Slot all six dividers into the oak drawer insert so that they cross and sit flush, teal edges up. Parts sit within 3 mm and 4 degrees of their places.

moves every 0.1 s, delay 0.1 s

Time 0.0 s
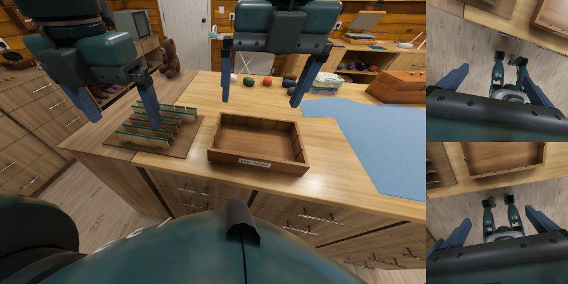C546 R518531310500600501599500485110e588489281 L459538302500600500599500485110e391482269 E508546

hold
B500500496
B502501484
B504503467
B506505452
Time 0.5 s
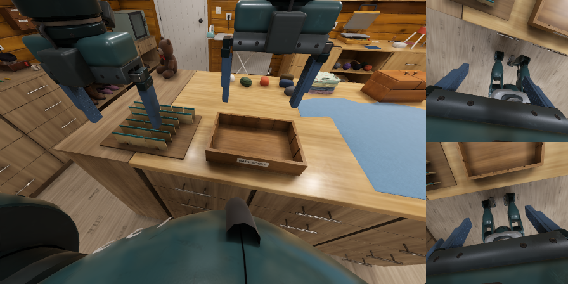C546 R518531310500600501599500485110e587489282 L459538302500600500599500485110e390482268 E508546

B507506440
B508506431
B508506426
B508506426
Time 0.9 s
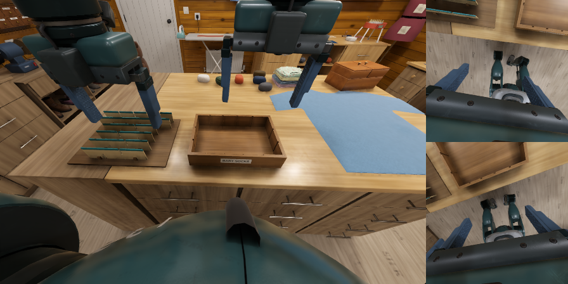C546 R518531310500600501599500485110e588489281 L459538302500600500599500485110e391482269 E508546

B508506431
B507505439
B506504451
B504503465
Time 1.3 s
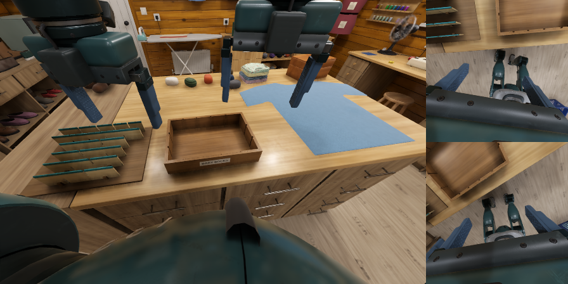C546 R518531310500600501599501485110e587489283 L459538302500600500599500485110e390482266 E508546

B502502481
hold
hold
hold
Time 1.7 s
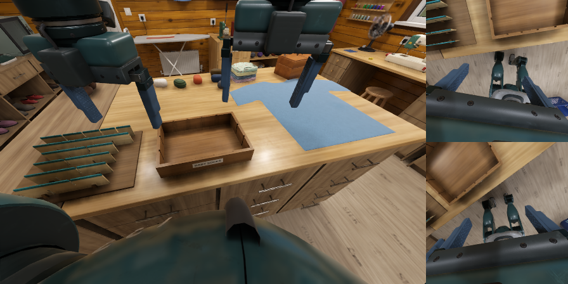C546 R518531310500600501599501485110e588489281 L459538302500600500599500485110e391482269 E508546

hold
hold
E510500
E535499
E564498
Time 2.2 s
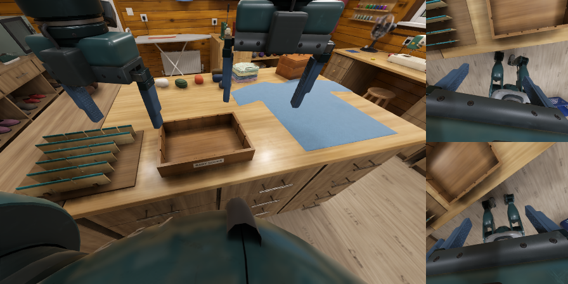C546 R520531309500600501599500483110e589489280 L460538303500600500599500484110e391482271 E509546

E584498
E582498
E559499
hold
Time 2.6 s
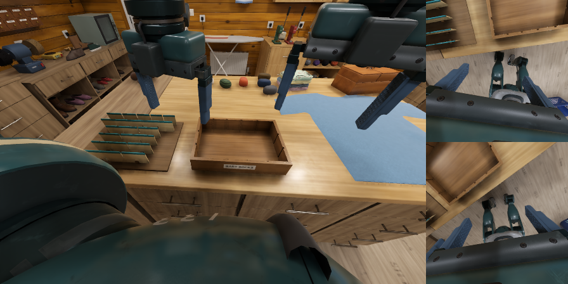C546 R541532300500600501590500457110e599490253 L482538311500600500590500457110e406483298 E525546

hold
hold
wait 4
L500500501
L499498504500498499500
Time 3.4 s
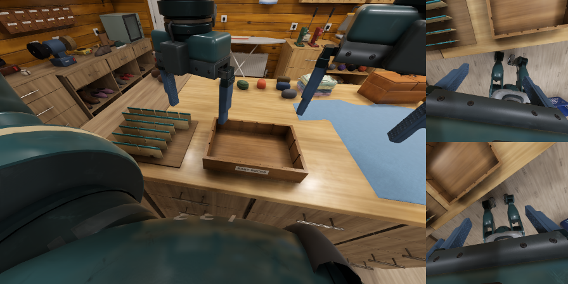C545 R548532295500600501585500447110e600490242 L491538312500600500585500447110e415483308 E532546

L497496508501495498500
L495494513502492497500e491502495
L493493518502490496500e489503493
L490491523502488495500e486505492
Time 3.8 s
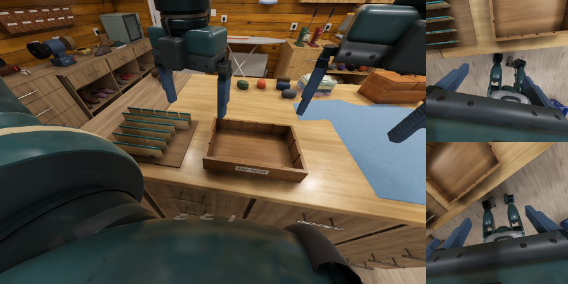C545 R548532295500600501585500447110e600490242 L490537314502600501587499451110e412483307 E532546

L486490526502486495500e484507491
L483488530503483494500e482509490
L479488533503481493500e480512490
L474489535502479492500e478515490
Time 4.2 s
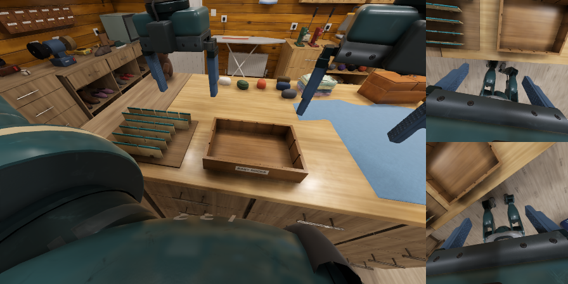C545 R548532295500600501585500447110e601490242 L484532326509599506596493471110e406486304 E532546

L469490537501478491500e477517490
L466492538501477490500e477520490
L462496538500476490500e477523491
L459501537498475490500e479526493
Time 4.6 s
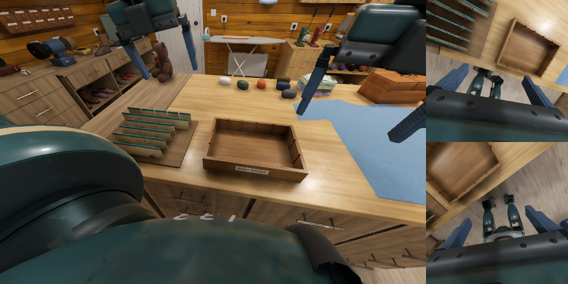C545 R548532295500600501585501447110e601490242 L472528341520597512598480502110e396494299 E532546

L457506536497475490500e481528495
L456512535496475491500e483531497
L457518534494476491500e485532499
L460525532493477491500e488533502
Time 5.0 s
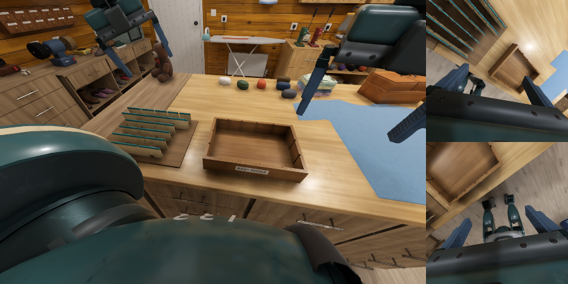C545 R548532295500600501585501447110e601490242 L456528354528594517589468533110e388506297 E532546

L464531530492478492500e491534505
L470536528491479494500e496533510
L476539526489481495500e500533514
L482542524489483497500e503531516
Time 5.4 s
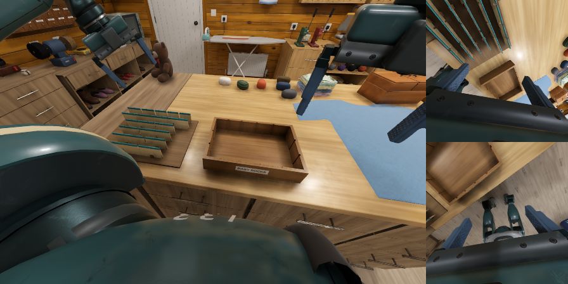C545 R548532295500600501585501447110e601490242 L438541369535592517565463566110e384520299 E532546

L488542523489485498500e506526517
L494541521490486500500e509523519
L499539519490488502500e512521521
L502536518491489504500e514520522
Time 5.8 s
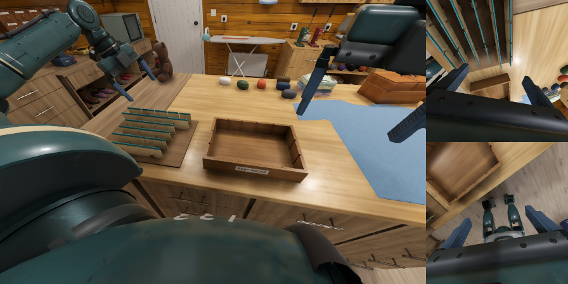C545 R548532295500600501585501447110e601490242 L432556377537592511549471582110e387531306 E532546

L504532518492490506500e516517523
L506528517493492507500e517512522
Re499501500 L507522516494493508500e517501520
L505517515496493509500e516496519
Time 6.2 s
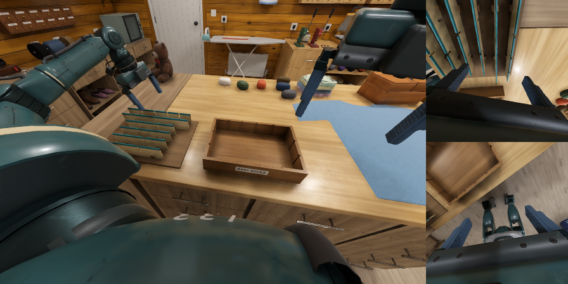C545 R548532295500600501585500447110e601490242 L433573386529596503535487593110e394539316 E532546

L504512514497493509500e515496516
L503509513498494509500e515496515
L502505513499495509500e515495515
L501502512500496509500e513495512
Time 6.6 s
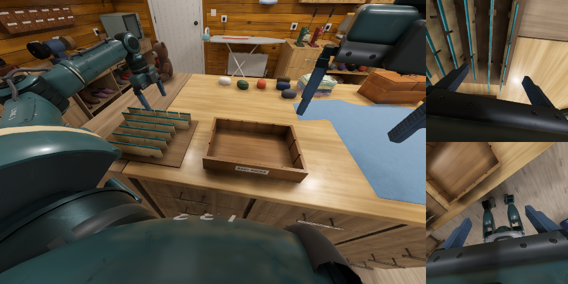C545 R548532295500600501585500447110e600489242 L435579391518598499527496596110e401537323 E532546

Re500500499 L500500511500496508500e513494510
L499498510501496507500e511493508
L498497508501496507500e509494506
L499497506501497506500e507495504
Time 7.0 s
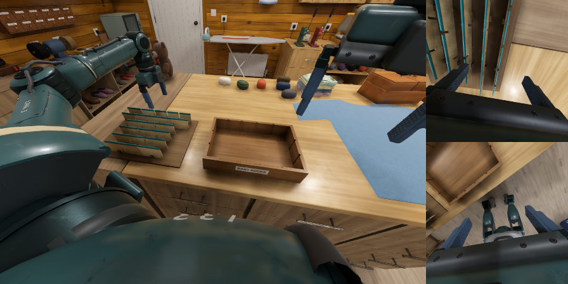C545 R548532295500600501585500447110e600489242 L435579396507600499521499598110e406534327 E532546

L499498505501498504500e505496503
Le502497501
L499499501
hold
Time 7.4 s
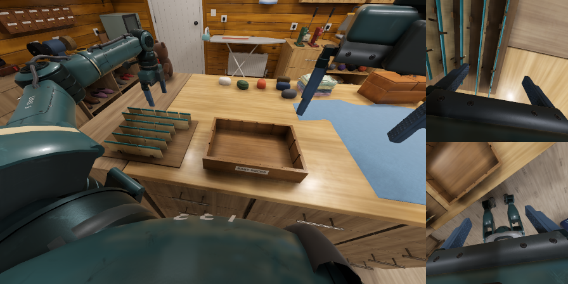C545 R548532295500600501585500447110e600489242 L434579398500600500518500598110e408532329 E532546

hold
R501500499 L500502500500500501460
R507500496 L498510500500499500460
R514500491 L496519499499499500460
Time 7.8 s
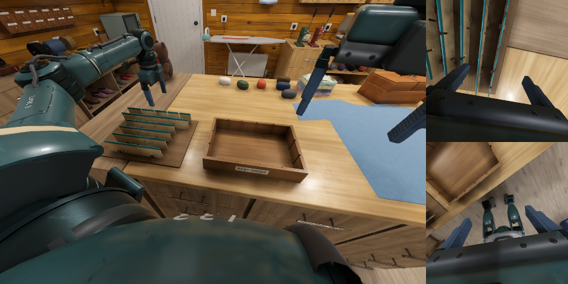C545 R548532295500600501585500447110e600489241 L434579398500600500518500598105e408532329 E532546

R522500487 L493529498499499499460
R526500484 L494536498499498499460
R523500485 L496535498500498499460
R517500489 L499530500500499500460
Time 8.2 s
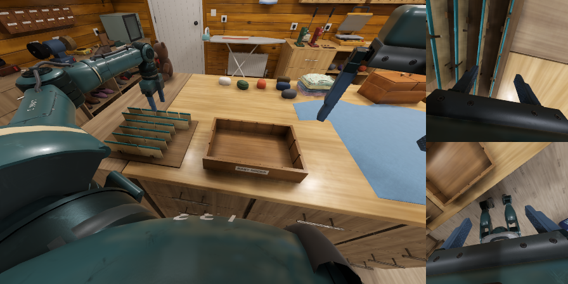C545 R556532290500600501585501447110e606492235 L432590398501600499516501599069e407536328 E532546

R509500495 L500524500500500500460
L500520500500500500467
L500512500
hold
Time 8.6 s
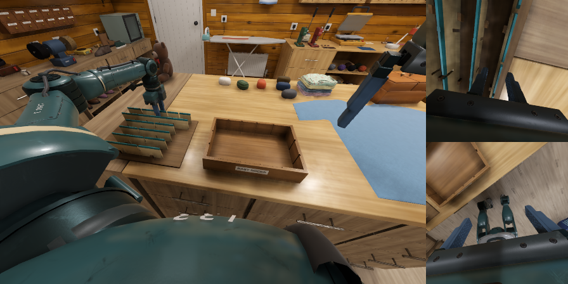C545 R561532287500600501585501447110e609493231 L432600397501600499515501599033e407539328 E532546

hold
L501499500500501500482
hold
L500500500500500500500
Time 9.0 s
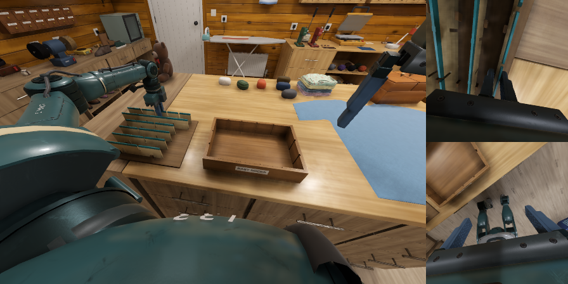C545 R561532287500600501585500447110e609493231 L432601397501600499515501599010e407539328 E532546

hold
hold
hold
L500490499
L499478500
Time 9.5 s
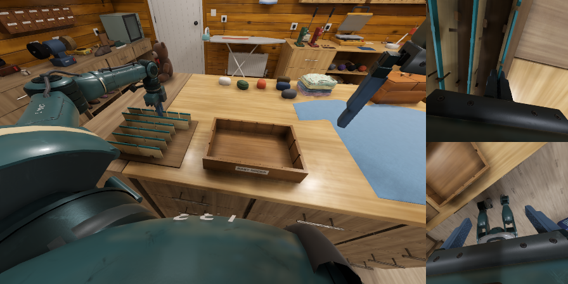C545 R561532287500600501585500447110e609493231 L432601398501600500515500599004e407539328 E532546

L499463500
L501454499500501500500
Re500500500 L511453493500506500500e499485499
L522460487500512500500
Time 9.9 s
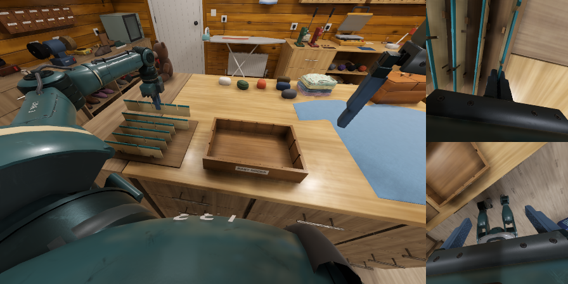C545 R561532287500600501585500447110e609493231 L432588397501600499516501599004e407536328 E532546

L529474482500520501500
L532488480500527501500
L532496479499530500500
L532499479499531499500
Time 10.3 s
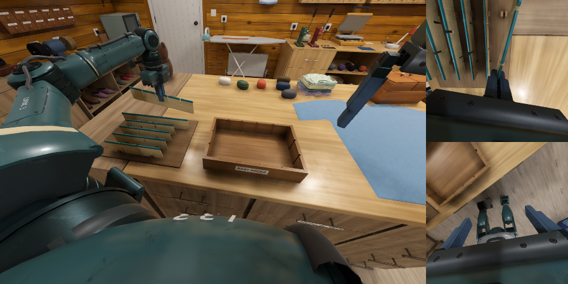C545 R561532287500600501585500447110e609493232 L443576391500600500541500591004e406532327 E532546

L531500480499531500500
L531501481499531500500
L531501481499530500500
L532501480500530500500
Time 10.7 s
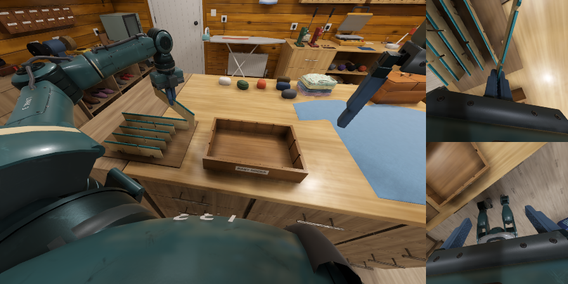C545 R561532287500600501585500447110e609493231 L456576383500600499577501564004e407533328 E532546

L531500480500530500500e507496504
L531500481499531500500
L531500481499531500500
L531501480500530500500
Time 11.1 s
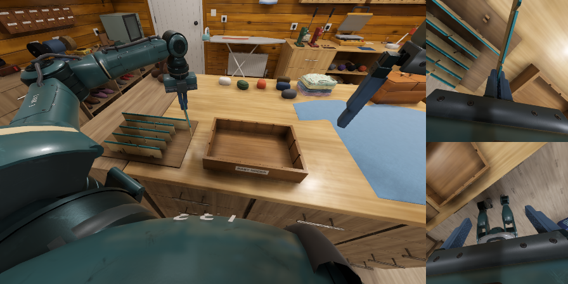C545 R561532287500600501585500447110e609493232 L469576375499600499597501525004e411532331 E532546

L531500480500530500500
L531500481499531500500
L531500481499531500500
L531500481500530500500
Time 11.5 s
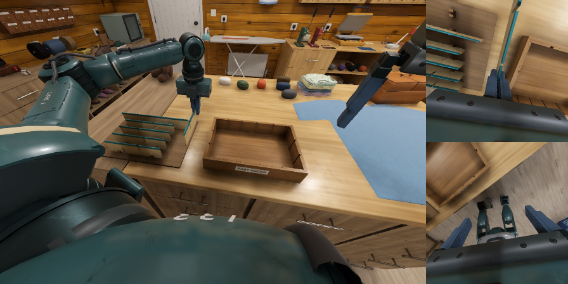C545 R561532287500600501585500447110e609493232 L482577367499600500598501481004e417532334 E532546

L531500481500530500500e519497508
L531500481500530500500e521497508
L531500480500530500500e523498508
L531500480500531500500e523497507
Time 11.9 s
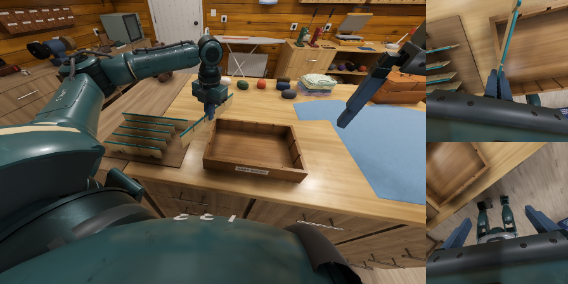C545 R561532287500600501585500447110e609493231 L495577359499600500581501441004e425531338 E532546

L531500481500531500500
L531500481500530500500
L531499481499530500500
L531500481499531500500
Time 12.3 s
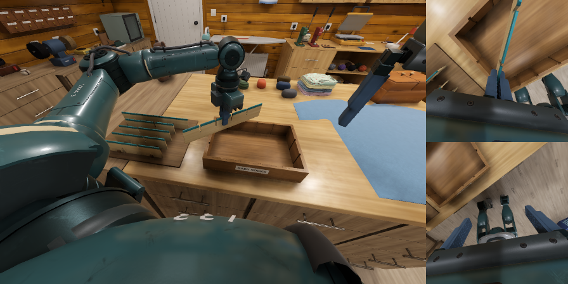C545 R561531287500600501585500447110e609493231 L508576351499600501547501412004e436530340 E532546

L531501481500531500500
L532502480500530500500
L534506478500527500500
L534510478500523500500
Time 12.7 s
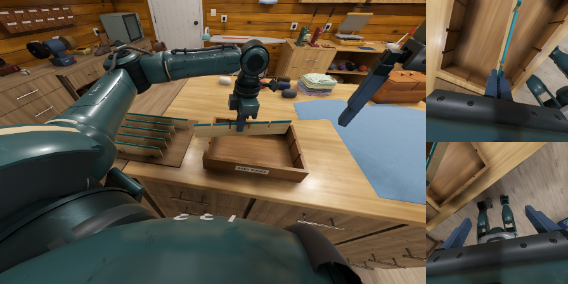C545 R561531287500600501585500447110e609493231 L521576343499600501505501400004e448530342 E532546

L525514484500514499500
L514515491500506499500e514503499
Re500497499 L505511497
hold
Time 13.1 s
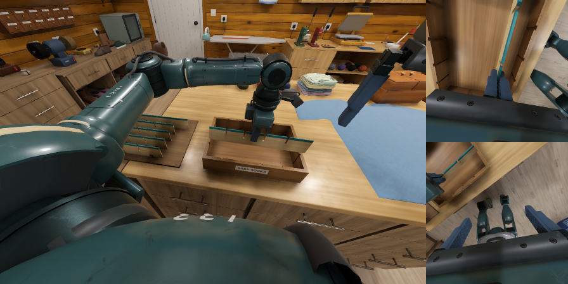C545 R561531287500600501585500447110e609493231 L532582336500600501482501402004e458532342 E532546

L500500500500500500500
hold
L500500501
L497501503498499498500
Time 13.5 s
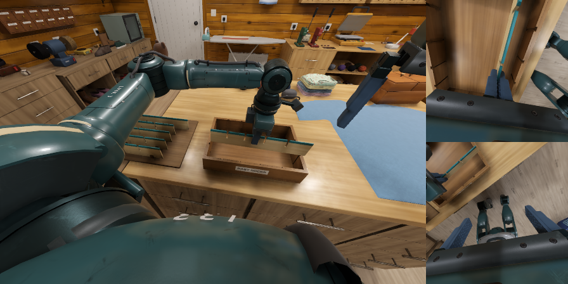C545 R561532287500600501585500447110e609493231 L532584336500600501482501402004e459533342 E532546

L495502505497497496500
L495503504
L499503502
L501504500
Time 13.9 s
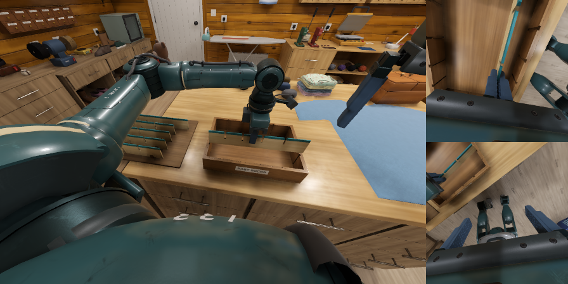C545 R561532287500600501585500447110e609493231 L531584338503600498485499401004e455534342 E532546

L500506500
L498506500500500499500
L497506500
L498506500
